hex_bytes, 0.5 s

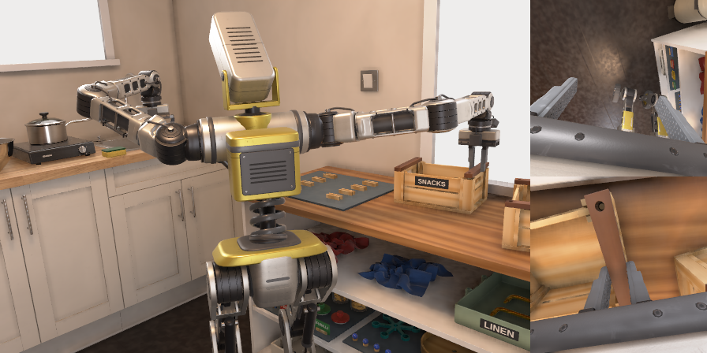R 658 377 1449, 0 100 -1, 77 0 -64, 23. L -400 258 1626, 0 100 0, 98 0 21, 110. Base. Camera 509, -1 25 97, 100 6 0

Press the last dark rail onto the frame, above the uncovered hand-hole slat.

8037FF8C181480B805FFF800800800800800800000800800800
